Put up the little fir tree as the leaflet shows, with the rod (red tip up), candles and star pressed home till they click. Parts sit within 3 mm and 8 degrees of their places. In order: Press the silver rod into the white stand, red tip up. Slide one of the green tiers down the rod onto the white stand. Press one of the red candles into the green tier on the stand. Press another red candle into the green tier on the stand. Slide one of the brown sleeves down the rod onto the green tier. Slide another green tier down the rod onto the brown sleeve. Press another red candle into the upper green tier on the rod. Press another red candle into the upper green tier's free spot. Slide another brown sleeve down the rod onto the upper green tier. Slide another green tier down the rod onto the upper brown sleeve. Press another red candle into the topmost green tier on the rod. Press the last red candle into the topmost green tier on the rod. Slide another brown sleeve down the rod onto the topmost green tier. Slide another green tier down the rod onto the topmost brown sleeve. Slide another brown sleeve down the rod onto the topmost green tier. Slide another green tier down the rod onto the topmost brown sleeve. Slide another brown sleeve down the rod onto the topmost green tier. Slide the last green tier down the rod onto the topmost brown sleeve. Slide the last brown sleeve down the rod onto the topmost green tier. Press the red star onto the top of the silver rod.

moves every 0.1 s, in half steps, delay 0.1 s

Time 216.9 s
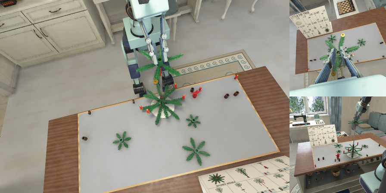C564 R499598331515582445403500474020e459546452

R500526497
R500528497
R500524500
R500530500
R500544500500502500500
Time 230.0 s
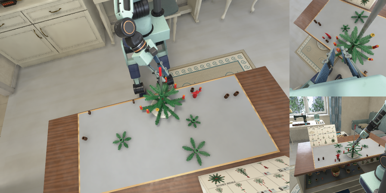C564 R501657351550583476455501411026e471546438

R502472509505468512500
R518484503505464512500
R534498497505464512500
R546506499503464513500
R554514502502466514500
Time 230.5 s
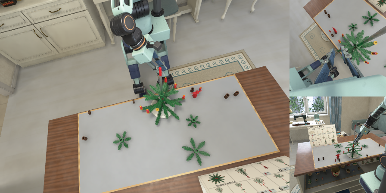C564 R502650353546589493482501402026e473546435

R564524504500466516500
R573536507500466516500
R579544507497468515500e546514464
R583552509497468515500
R583556509496466514500
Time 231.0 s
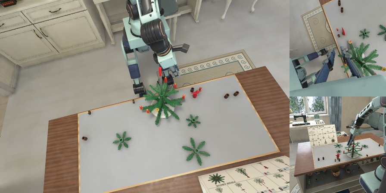C564 R520658354532595506514501401026e482549425

R581562503495466512500
R582566502495466512500
R578568500493466511500
R574568498492466509500
R570572496492466509500
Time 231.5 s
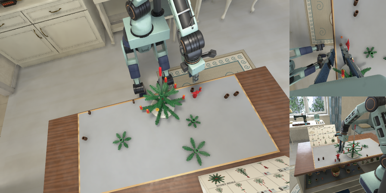C564 R542675356517598510545501410026e498557413

R563572494492468509500
R544562497494474505500
R523544499494484502500e534524490
R508522501496492501500
R503506500
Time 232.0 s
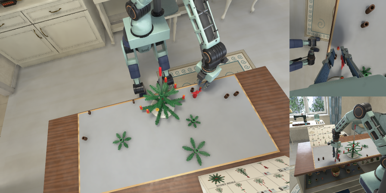C564 R556693355507599508566501425026e513568406

hold
hold
hold
hold
hold
R503520503
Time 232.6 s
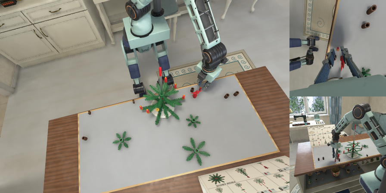C564 R556693355507599507567500425026e513568406

R504538507
R504544507
R504534505
R501520502
hold
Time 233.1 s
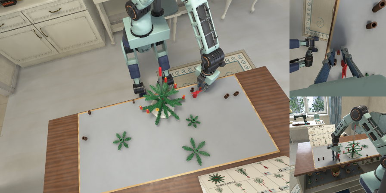C564 R557702356507599507567500425026e515572403

hold
R500500500500500500474
hold
hold
hold
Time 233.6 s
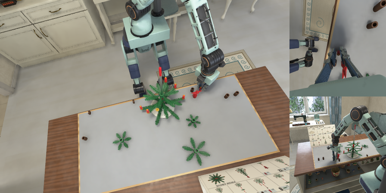C564 R557702356507599507567500425012e515572403

hold
hold
hold
hold
R500476500
R500448497
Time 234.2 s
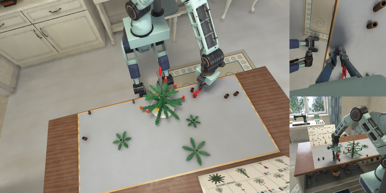C564 R557702357507599507567500425011e515571404

R499420490
R496408480
R485410466
R475416451
R464426438502504499500e479494494
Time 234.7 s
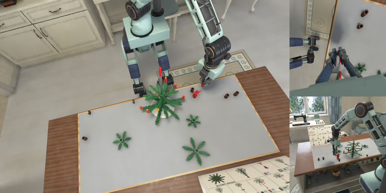C564 R556682352507600507567500425011e509565408

R454438432502506499500
R448446428500506500500
R441452426500508500500
R438460429501510502500
R434462427500512500500
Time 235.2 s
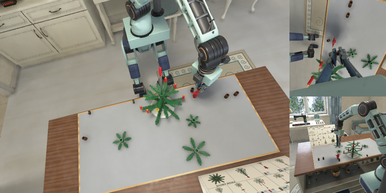C564 R544665334509599507563500422011e503565404

R431464430498512501500
R429466437498512501500
R422466440500514500500
R417468447500516500500
R410472458500518500500
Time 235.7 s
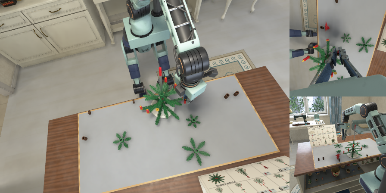C564 R524654316509599506553500415011e496569395

R407476473500520500500e472498492
R404484491498520501500
R406494506498520501500
R434510511500516500500
R464522509501510502500
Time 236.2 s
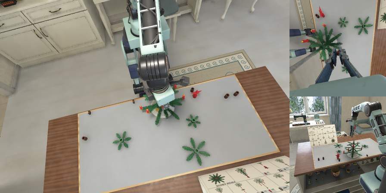C564 R499649310510599504537500407011e488567394

R487518506
hold
hold
hold
hold
hold
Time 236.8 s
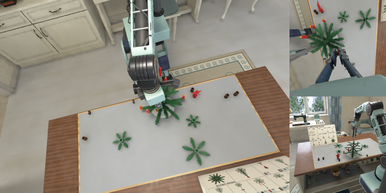C564 R494652311509599504533501406011e486566394

hold
R502512499502500499500
R502522499
R502526499
R503522500
R502520499
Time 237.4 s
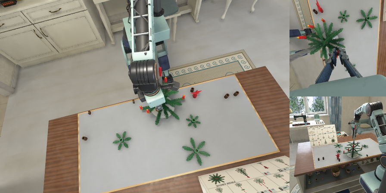C564 R495657311510599505533501406011e486567393

R502522499502500499500
R499524496507500496500
R498526494512500495500
R499518496510500497500
R499508498
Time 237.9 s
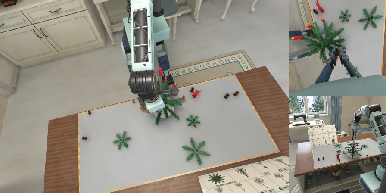C564 R495662311512599511533506406011e486571388

R499498498496500501500
R498490501491500502500
R500484503490500503500
R500482503490500503500
R498488501
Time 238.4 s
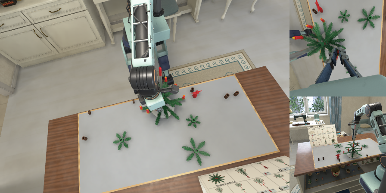C564 R495660311511599506533502406011e486569391

hold
hold
hold
R500502500
R502506499502500499515
R502506499
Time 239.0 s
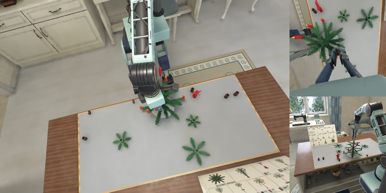C564 R495659311510599505533501406011e486567392

hold
hold
R496498501500500500508
R481490495500506500500
R460480489500512497500
